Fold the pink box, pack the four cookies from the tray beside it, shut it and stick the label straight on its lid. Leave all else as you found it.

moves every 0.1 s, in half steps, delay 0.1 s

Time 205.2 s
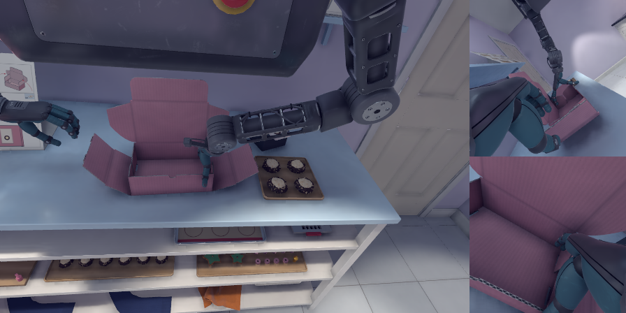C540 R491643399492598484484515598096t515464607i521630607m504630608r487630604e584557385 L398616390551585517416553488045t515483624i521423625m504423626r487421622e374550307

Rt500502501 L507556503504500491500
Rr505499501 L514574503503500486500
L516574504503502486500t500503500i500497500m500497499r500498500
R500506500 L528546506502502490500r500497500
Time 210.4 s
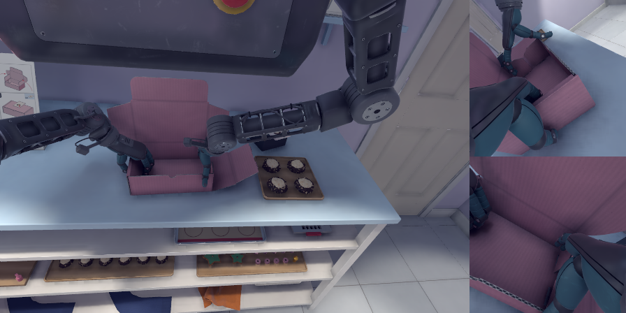C540 R491643399492598484485515598096t515464606i521630607m504630608r488631604e583557385 L439650398501600506402502482026t515470623i521430625m504430625r488430621e394565316

L493498497508500497500t501487496i499512497m500506498r500502500
L490498498510500497500t501486496i499513497m500507498r500503500
L490498498510500497500t501485496r500503499
L491498496511500498500t501484496i500514497m500507498r500504499
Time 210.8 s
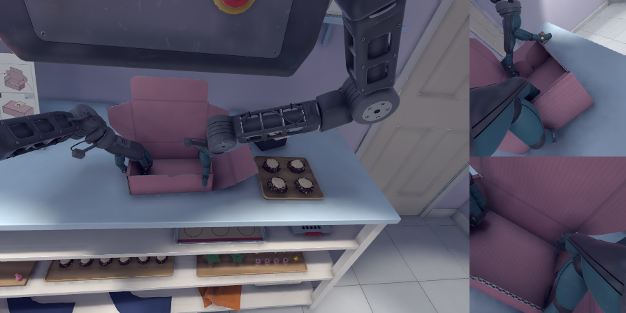C540 R491643399492598484484515598096t516464606i521630607m504630608r488631604e583557385 L439649397504599512402506482024t515469623i521430625m504430625r487431622e393564314

L491498496513500499500t502484495i500515496m500508497
Rr504499501 L493498497515500499500t502484495i500515496m500508498
L494498498516500497500t502483494i499516495m500509497r501503499
L497498497516500497500r501504499
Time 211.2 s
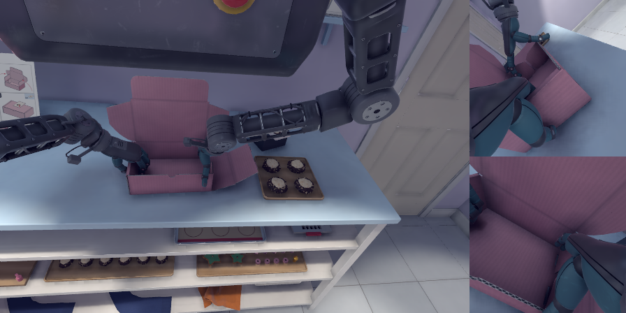C540 R491643399492598484485515598096t516464606i521630607m504630608r488631604e583557385 L438649397505598521402509483015t515464622i521435625m504435624r488434621e392562310

L497498497516500497500t502483494i499515496m500508498r500502500
L499496497516500497500t502483494i500514496m501507498
L499496497516500497500t502481493i500514496m501507498r500501500
Rr504498501 L501498498517500496500t502480492i499514495m500507497r500502500
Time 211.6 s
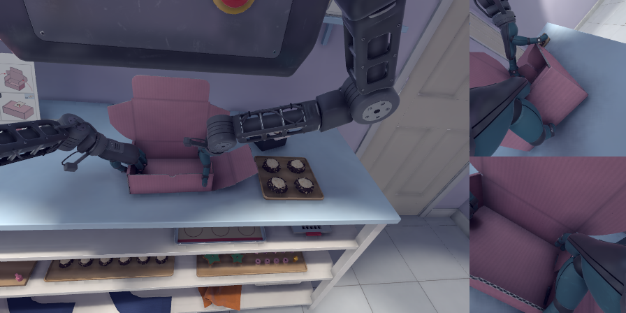C540 R491643399492598484485515598096t515464606i521630607m504630608r488631604e584557385 L437648397507595531402512484006t515461622i521441624m505439623r488436621e392560307

L501498496517498496500t502479491i499514495m500507497
L501498496517498496500t503478490i499514494m500506498r500502500
L501498496517500496500t503476489i499515494m500507498r500502500
L501498498518500496500t503474488i499515494m500507498r500503499
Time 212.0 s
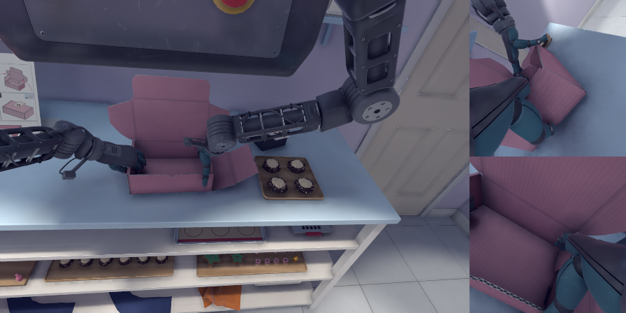C540 R491643399492598484484515598096t515464606i521630607m504630608r488631604e584557385 L437648397509591541403517484004t516461622i521443624m504441624r488439621e393559304

L503496499518500498500t503473487i499516494m500508497
L501496498515498501500t502471485i500517493m501509496r500503499
L502496501514500508500t502469485i500518493m501510496
L504498501514500514500t502468484i499518492
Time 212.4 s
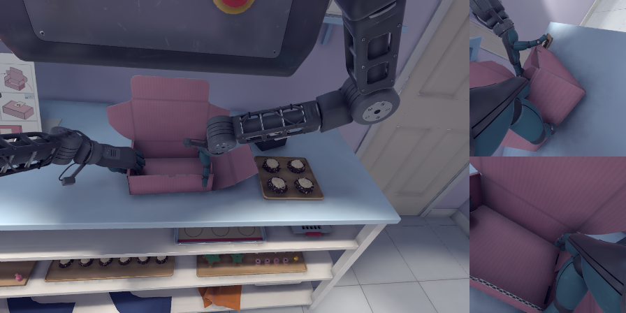C540 R491643399492598485484514598096t515464606i521630607m504630608r488631604e584557385 L437648397507588547403517484004t517461623i523443624m505442624r488439621e394558302

L504498500513500518500t502468483i497519491m500511495
Rm498499501 L504498500512500519500
Rr504497502 L504500500511500515500t501468483i501522490m500513493r501503499
R501508503
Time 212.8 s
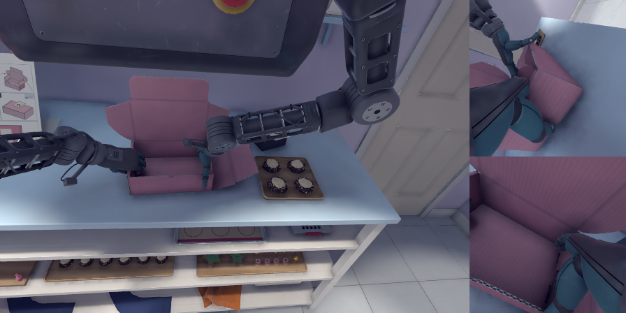C540 R491643399492598485484514598096t515464606i521630607m504630608r488632604e584557385 L437648396499586551401507486003t517460623i518442625m504442625r488440620e396558300

hold
Rm497499501
hold
hold
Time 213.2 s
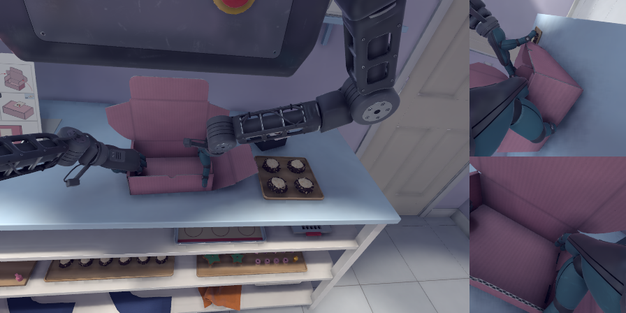C540 R491643399492598484485514598096t515464606i521630607m504630609r488631604e583557385 L437648397497586552401505485003t516461623i517443624m504443624r488441620e397558299

Rr504496502 Lt501466482i502520491
L501496503
Rm496499500 L501494503
Rr503497502 Lt498466482i496518492r499500500
hold
